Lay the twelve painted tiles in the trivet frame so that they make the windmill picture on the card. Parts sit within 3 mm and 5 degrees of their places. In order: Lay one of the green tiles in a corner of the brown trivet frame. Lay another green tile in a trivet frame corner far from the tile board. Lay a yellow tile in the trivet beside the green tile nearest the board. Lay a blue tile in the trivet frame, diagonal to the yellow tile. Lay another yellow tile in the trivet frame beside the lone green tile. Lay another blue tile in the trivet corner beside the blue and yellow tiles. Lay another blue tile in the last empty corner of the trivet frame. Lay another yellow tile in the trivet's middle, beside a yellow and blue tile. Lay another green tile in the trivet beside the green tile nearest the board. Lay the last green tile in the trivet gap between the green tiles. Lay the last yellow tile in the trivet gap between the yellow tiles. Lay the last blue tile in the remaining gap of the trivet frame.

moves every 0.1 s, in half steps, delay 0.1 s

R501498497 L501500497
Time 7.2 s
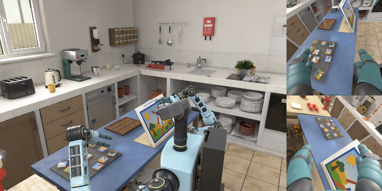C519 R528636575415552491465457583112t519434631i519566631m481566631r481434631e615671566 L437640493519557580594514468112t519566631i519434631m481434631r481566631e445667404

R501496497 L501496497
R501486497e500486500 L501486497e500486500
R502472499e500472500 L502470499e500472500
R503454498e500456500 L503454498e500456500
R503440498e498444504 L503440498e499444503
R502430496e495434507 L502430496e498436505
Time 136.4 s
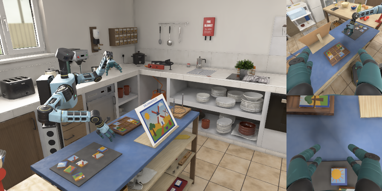C519 R431695586527590535580499441066t519459631i519541631m481542631r481458631e341632559 L434603722529557423404513474112t519566631i519434631m481434631r481566631e378630792

R474526441496500505500
R484522463
R489516481
R492512491
R495506496498500501500
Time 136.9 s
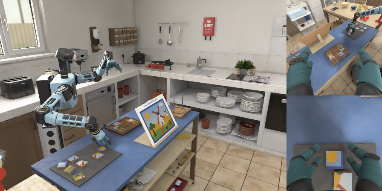C519 R427700575524591533581500441066t519459631i519541631m481542631r481458631e339633559 L434603722529557423404513474112t519566631i519434631m481434631r481566631e378630792

R497502499
hold
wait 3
R499498503
hold
hold
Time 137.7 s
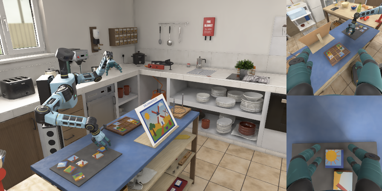C519 R427700575524591533581500441066t519459631i519541631m481542631r481458631e339633559 L434603722529557423404513474112t519566631i519434631m481434631r481566631e378630792

R498498504
hold
hold
hold
R497502499500502500500
R496504498500504500500
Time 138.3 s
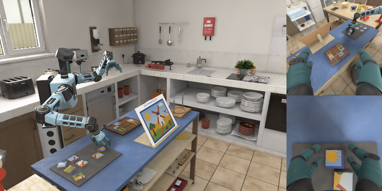C519 R427700575524591533581500441066t519459631i519541631m481542631r481458631e339633559 L434603722529557423404513474112t519566631i519434631m481434631r481566631e378630792

R496510498
R495514498
R496518500
R497518502
R498514501
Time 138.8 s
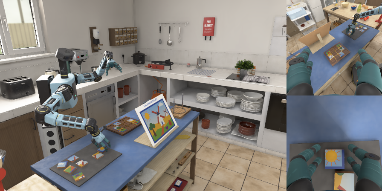C519 R427703575524591532580500439066t519459631i519541631m481542631r481458631e339633559 L434603722529557423404513474112t519566631i519434631m481434631r481566631e378630792

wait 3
R498502501
hold
hold
R499502503t500512500i500488500m500488500r500512500
R499500503
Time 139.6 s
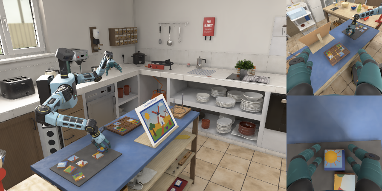C519 R427704575525591532580500439066t519459631i519541631m481542631r481458631e340633559 L434603722529557423404514474112t519566631i519434631m481434631r481566631e378630792

Rt500512500i500488500m500488500r500512500
Rt500512500i500488500m500488500r500512500
Rt500501500i500498500m500497500r500503500
R498500504t500502499i500496499m500492499r500508499
R498496504t500503498i500493498m500487498r500513498
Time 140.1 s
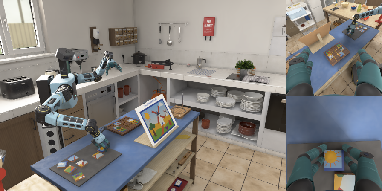C519 R427704575524591532580500439034t519476632i519526631m481534632r481466632e340633559 L434603722529557423404513474112t519566631i519434631m481434631r481566631e378630792

R499492503t500505498i500491497m500486497r500514497
R498482501m500486497
R498476501i500496499
R497474502i500499500
R497476502
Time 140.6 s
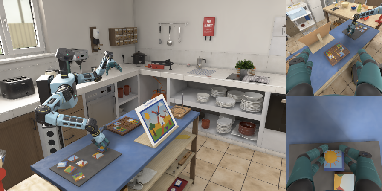C519 R427702575524591532580500439024t519478629i519518628m481533631r481467631e339633559 L434603722529558423404513474112t519566631i519434631m481434631r481566631e378630792

hold
R498490501
hold
hold
hold
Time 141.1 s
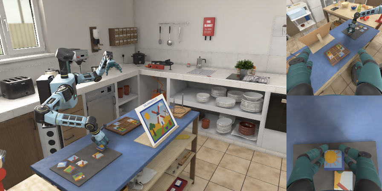C519 R427700575524591532580500439023t519479629i519518629m481533631r481467631e339632559 L434603722529557423404513474112t519566631i519434631m481434631r481566631e378630792

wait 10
R499484514500506500500
R501472527498514501500
R504464551498528504500e494500501
R507464569496538505500e504498500
R509470585497546506500e512496498
R511476588497550506500e525492495
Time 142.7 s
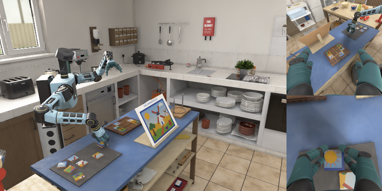C519 R428695581526592528572501430023t519479629i519518629m481533631r481467631e338632559 L434603722529558423404514474112t519566631i519434631m481434631r481566631e378630792

R510482591498550505500
R510486591498550505500
R507490590499550507500
R507492590499550507500
R509492589499552507500
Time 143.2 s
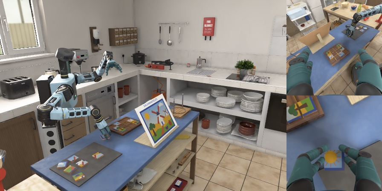C519 R430692598530594516544502410023t519479629i519518629m481533631r481467631e345630558 L434603722529558423404513474112t519566631i519434631m481434631r481566631e378630792

R509494589501552506500
R506496588502552508500
R506498588502550508500
R505498587502550508500
R505500587502550508500
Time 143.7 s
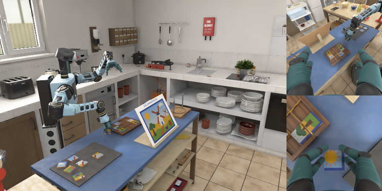C519 R433691617528596505507503400023t519479629i519518629m481533631r481467631e368625560 L434603722529558424404514474112t519566631i519434631m481434631r481566631e378630792

R505500587504550507500
R505502587504550507500e611474554
R504504588506552506500e609474562
R504506588505552504500
R503510586505552504500
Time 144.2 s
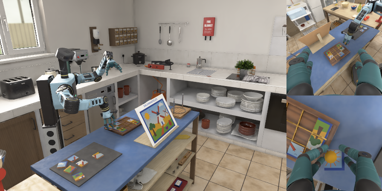C519 R434692634524597498473505404023t519479629i519518629m481533631r481467631e390620570 L434603722529558424404514474112t519566631i519434631m481434631r481566631e378630792

R503512586506550506500
R502516580506546506500
R500518569505540504500
R499518551505528502500
R498516533504520500500
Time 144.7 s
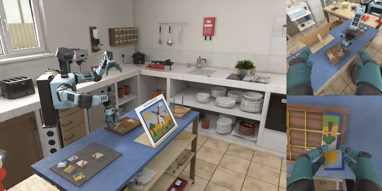C519 R435695650519598494443505418023t519479629i519518629m481533631r481467631e404620583 L434603722529558423404513474112t519566631i519434631m481434631r481566631e377630792

R498512517
R498510508
hold
hold
hold
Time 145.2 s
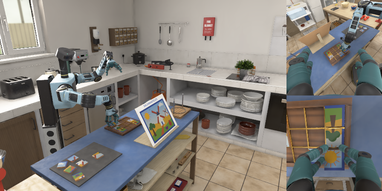C519 R435698653518598494438507422023t519479629i519518629m481533631r481467631e406621586 L434603722529557423404514474112t519566631i519434631m481434631r481566631e377630792

hold
hold
hold
hold
R499500498
hold
hold
R497498499
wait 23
R497508499
R497516499
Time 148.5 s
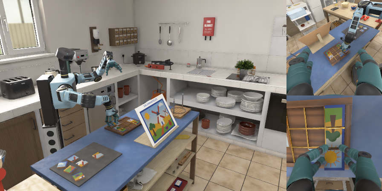C519 R435698653518598494438507422023t519479629i519518629m481533631r481467631e406621585 L434603722529557423404513474112t519566631i519434631m481434631r481566631e377630792

R496518500
R497514499503502501500e502500503 Le502500499
R498508497
R499504494
R499500494500500500500
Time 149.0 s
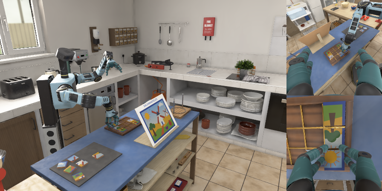C519 R435701653518598495438508422023t519479629i519518629m481533631r481467631e406622585 L434603722529557423404513474112t519566631i519434631m481434631r481566631e377630792

R499500494
hold
R498502497
hold
hold
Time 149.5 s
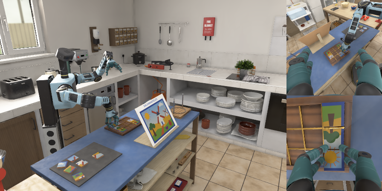C519 R435701652518598495438507422023t519479629i519518629m481533631r481466631e405622585 L434603723529557423404513474112t519566631i519434631m481434631r481566631e377630792

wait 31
Rm500488498r500514498
R499502498t500494501i500507501m500494499r500507499
Rt500485502i500517503m500504501r500498500
R499500498t500481501i500522502m500509500r500493500
R499494498m500509500r500492500
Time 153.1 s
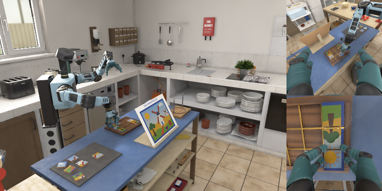C519 R435701652518598495438507422042t519469631i519527630m481534631r481465631e405622585 L434603723529557423404513474112t519566631i519434631m481434631r481566631e377630792

R499488498m500507500
R498482497t500497500i500505500m500503500r500497500
R498476492
R497470479499504498500
R499464457499506498500
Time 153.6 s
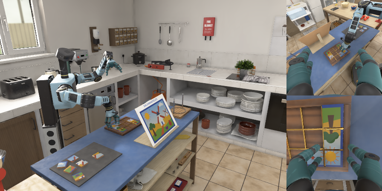C519 R435699651518598495438507422066t519458631i519541631m481541631r481458631e404621583 L434603722529557423404513474112t519566631i519434631m481434631r481566631e377630792

R497460426496512498500
R496460396495516498500
R492466376495518498500
R487474365494520497500
R481480361494522497500
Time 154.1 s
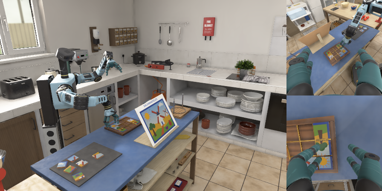C519 R435691634519598491431507428067t519458631i519541631m481542631r481458631e389621570 L434603722529557423404513474112t519566631i519434631m481434631r481566631e377630792

R476486360492524498500
R471490360492524498500
R464492359490524499500
R458496361490524499500
R452498362490524499500e372534481
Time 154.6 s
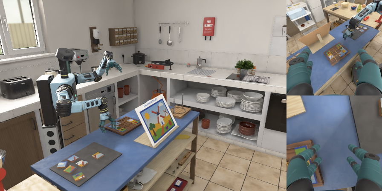C519 R430689606519597485421506439067t519458631i519541631m481542631r481458631e365625559 L434603722529557423404513474112t519566631i519434631m481434631r481566631e377630792

R446500365490524499500
R439502369490524499500
R432504373490524499500
R427504376490524499500
R421506377490526499500e384516527
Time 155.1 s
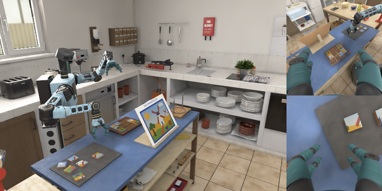C519 R419689580517596477412504452067t519458631i519541631m481542631r481458631e339631559 L434603722529557423404513474112t519566631i519434631m481434631r481566631e378630792

R416508380490524499500
R410510386491524500500
R405512389491524500500e403502544
R400512393491524500500e409496547
R396516398489524501500e419470544
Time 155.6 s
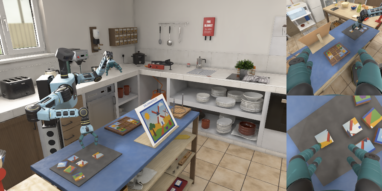C519 R404691559514594470406503465067t519458631i519541631m481542631r481458631e321632565 L434603722529557423404513474112t519566631i519434631m481434631r481566631e378630792

R393518404491524500500e432434539
R390518408491522500500e446406535
R389520414491522500500e460396532
R393522421492520502500e482394524
R408522435494516501500e498408517
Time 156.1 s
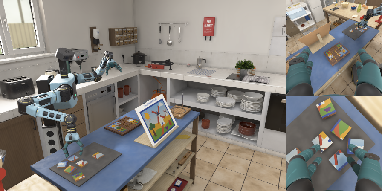C519 R382695538508593463402501482067t519458631i519542631m481542631r481458631e307616574 L434603722529557423404514474112t519566631i519434631m481434631r481566631e377630792

R429520453494512501500e508428509
R451516470496508500500e512452505
R467514482e513468499
R481512490500504500500e516476496
R491510496500502500500e515482494
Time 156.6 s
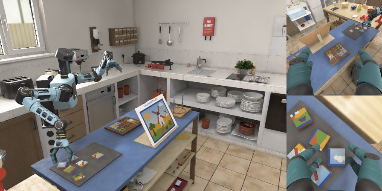C519 R370699529504591460401500489067t519458631i519542631m481542631r481458631e308606575 L434603722529557423404513474112t519566631i519434631m481434631r481566631e378630792

R495506498e513486495
Re505494497
hold
hold
hold
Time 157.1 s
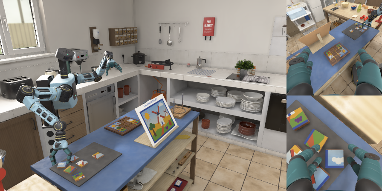C519 R369700529504591460401500489067t519458631i519542631m481542631r481458631e310604574 L434603722529557423404513474112t519566631i519434631m481434631r481566631e378630792

hold
hold
hold
R498498504
hold
hold
R498500501
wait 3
R504490507500502500500
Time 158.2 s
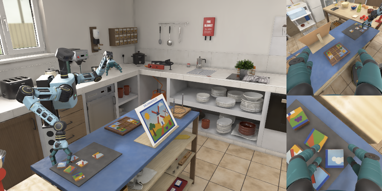C519 R369700529504591460401500489067t519458631i519542631m481542631r481458631e310604574 L434603722529557423404513474112t519566631i519434631m481434631r481566631e378630792

R511482515500504500500e511480499
R528474533500508500500e524474493
R546472552500510500500
R566472575500514500500
R578474593500518500500
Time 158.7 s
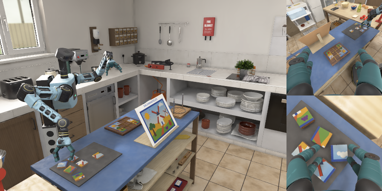C519 R375696536502591460400500495067t519458631i519542631m481542631r481458631e314601572 L434603722529557423404513474112t519566631i519434631m481434631r481566631e378630792

R584476604499522498500
R586480610499522498500
R583482614500522500500e588546448
R582484617500522500500e602554449
R580486620500524500500e618560453
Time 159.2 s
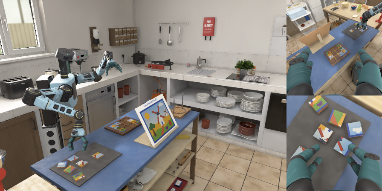C519 R392692557496591459400500510067t519458631i519542631m481542631r481458631e328608563 L434603722529558424404514474112t519566631i519434631m481434631r481566631e378630792

R576488622498524501500
R572490627500524500500
R569492626500522500500
R566494628500522500500
R562496630500522500500
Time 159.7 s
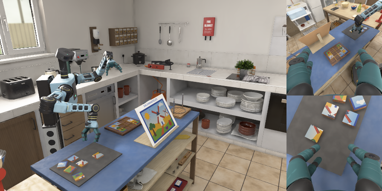C519 R407690582489591460403500526067t519458631i519542631m481542631r481458631e356619558 L434603722529558424404514474112t519566631i519434631m481434631r481566631e378630792

R557496633500524500500
R554498635500524500500e650552550
R550500637500524500500
R547500636500522500500
R544502638500522500500
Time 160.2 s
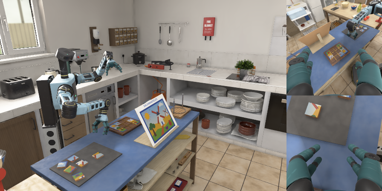C519 R417690606483591462408499540067t519458631i519542631m481542631r481458631e379629564 L434603722529558424404514474112t519566631i519434631m481434631r481566631e378630792

R538506640500522500500e615522593
R536508641500522500500e608502602
R533512640501522497500e601480608
R529516636501522497500e587482612
R525522629501520497500e571492609
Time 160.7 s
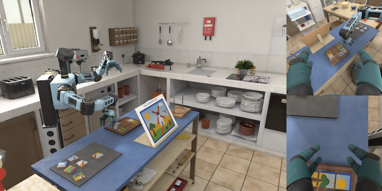C519 R426692636476590464416500555067t519458631i519542631m481542631r481458631e407631588 L434603722529558424404513474112t519566631i519434631m481434631r481566631e378630792

R517526607502516499500
R511528581502512499500
R506526552
R503522530503506498500
R501516513
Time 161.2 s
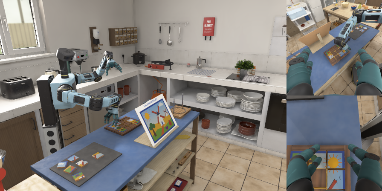C519 R429697652473590466421500561067t519458631i519542631m481542631r481458631e414633602 L434603723529557423404513474112t519566631i519434631m481434631r481566631e377630792

R500512504
R498510501
R498508501
R501506497
R504502495
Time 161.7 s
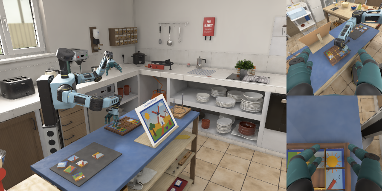C519 R429699653473591467422500562067t519458631i519542631m481542631r481458631e414634602 L434603722529557423404513474112t519566631i519434631m481434631r481566631e377630792

R507500492
R507500492
R507500492
R507498492
R504494495
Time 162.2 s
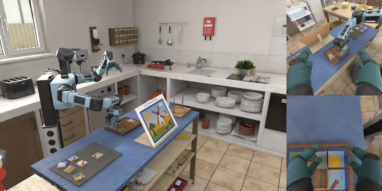C519 R431700652473591467422500562067t519458631i519542631m481542631r481458631e414634602 L434603722529557423404513474112t519566631i519434631m481434631r481566631e377630792

R499488498
R497472499
R496458500e503474498
R497458499e504464500
R497468499e506470506
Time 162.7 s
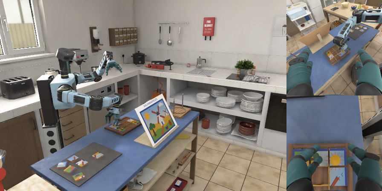C519 R431695652474591467422500562067t519458631i519542631m481542631r481458631e414630601 L434603722529557423404513474112t519566631i519434631m481434631r481566631e378630792

R498480501e504482507
Re502490503
hold
hold
hold
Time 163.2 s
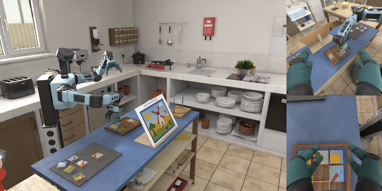C519 R431692652474591467422500562067t519458631i519542631m481542631r481458631e414628601 L434603723529557423404513474112t519566631i519434631m481434631r481566631e377630792

hold
hold
hold
R498500497
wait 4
R492498477
R484496452
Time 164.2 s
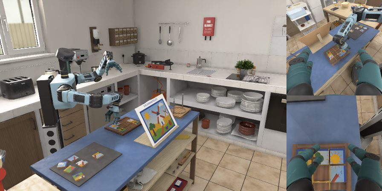C519 R431692652474591467422500562067t519458631i519542631m481542631r481458631e414628601 L434603722529557423404513474112t519566631i519434631m481434631r481566631e377630792

R473496416500498500500
R463494390500496500500
R456494373
R451494365498494501500
R450494363498492501500
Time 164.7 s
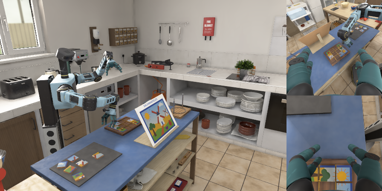C519 R425692633475591467421500561067t519458631i519542631m481542631r481458631e407627587 L434603722529557423404513474112t519566631i519434631m481434631r481566631e377630792

R447494362498490501500
R444496364498488501500
R442496365498486501500
R437496365498484501500
R436496366498482501500
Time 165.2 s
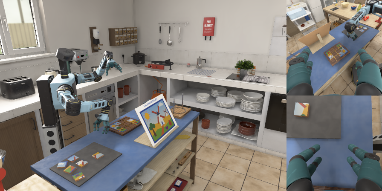C519 R414691604478591465416500554067t519458631i519542631m481542631r481458631e379625564 L434603722529557423404513474112t519566631i519434631m481434631r481566631e377630792

R434498367498480501500
R432498368498478501500
R430500369498476501500e336496487
R427500371498474501500
R425502372497472499500
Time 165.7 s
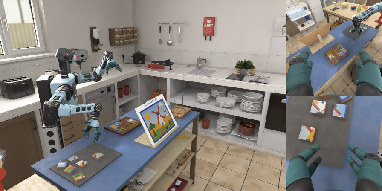C519 R401691578483591463409499540067t519458631i519542631m481542631r481458631e348624558 L434603722529557423404513474112t519566631i519434631m481434631r481566631e378630792

R422502374497468499500
R420504375497466499500e350476544
R418504376497464499500e363472555
R416508377498464501500e373470560
R415510378500462500500e390464565
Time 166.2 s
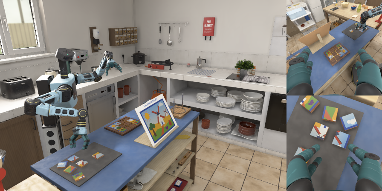C519 R386692553492591460402500519067t519458631i519542631m481542631r481458631e318619566 L434603722529557423404513474112t519566631i519434631m481434631r481566631e378630792

R412518382499460498500e422442561
R415522387499460498500e446426551
R426524406497466499500e476426534
R442522427497472499500e495442519
R462520453497482499500e507458508
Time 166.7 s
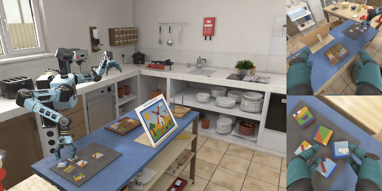C519 R372697533502592460400500495067t519458631i519542631m481542631r481458631e308608575 L434603722529557423404513474112t519566631i519434631m481434631r481566631e378630792

R477518472e513470499
R486516487499494498500e514480497
R493512495e513484495
R496506498500498500500
R497502499
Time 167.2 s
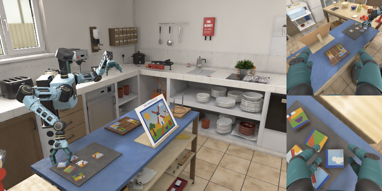C519 R369700529504591460401500489067t519458631i519542631m481542631r481458631e310603574 L434603722529557423404513474112t519566631i519434631m481434631r481566631e378630792

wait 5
R498498504
hold
hold
hold
R498502504
R498504505e510490497
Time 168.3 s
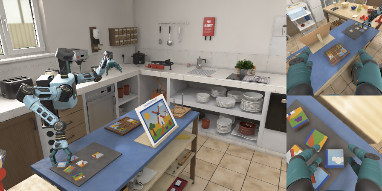C519 R369700529504591460401500489067t519458631i519542631m481542631r481458631e311603574 L434603722529557423404513474112t519566631i519434631m481434631r481566631e378630792

R498510505e515488494
R498514504e520488491
R497518502e522490490
R498518501e519492489
R498514501e520490491
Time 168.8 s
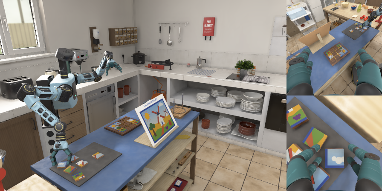C519 R369703530504591460401500489067t519458631i519542631m481542631r481458631e314601572 L434603722529557423404513474112t519566631i519434631m481434631r481566631e378630792

R498508501e518488492
Re511492496
hold
hold
Rt500506500i500494500m500494500r500506500
